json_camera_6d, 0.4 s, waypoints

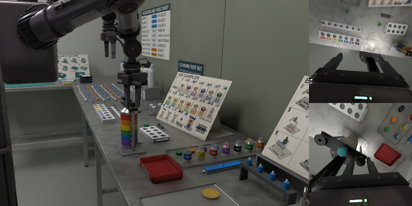R -84 0 1066, 0 97 23, 84 13 -53, 37. L -233 -249 1442, -1 97 23, 43 21 -88, 110. Base. Camera 454, 1 -97 -23
{"right": {"position": [-0.084, 0.000, 1.066], "rotation": [0.549, -0.191, 0.813, 0.836, 0.131, -0.534], "gripper": 0.037}, "left": {"position": [-0.233, -0.249, 1.442], "rotation": [0.905, -0.089, 0.416, 0.426, 0.208, -0.881], "gripper": 0.110}, "base": [0.000, 0.000, 0.000]}

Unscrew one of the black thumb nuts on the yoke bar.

{"right": {"position": [-0.084, 0.000, 1.066], "rotation": [0.992, -0.025, 0.121, 0.123, 0.227, -0.966], "gripper": 0.037}, "left": {"position": [-0.232, -0.249, 1.442], "rotation": [0.905, -0.090, 0.416, 0.426, 0.208, -0.881], "gripper": 0.110}, "base": [0.000, 0.000, 0.000]}
